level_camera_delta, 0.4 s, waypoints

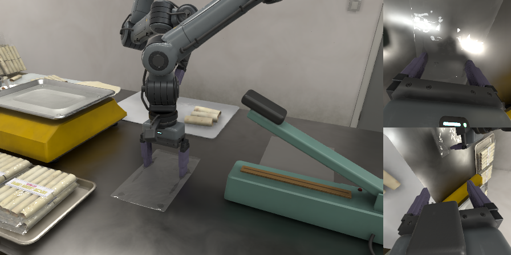R -79 258 848, -33 82 -47, -46 -57 -68, 94. L -65 420 643, 0 100 0, -91 0 41, 94. Base. Camera 433, 0 43 90, 100 -1 0

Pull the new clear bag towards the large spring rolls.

R500500500500500500500 L473503514500507500500 B500500534
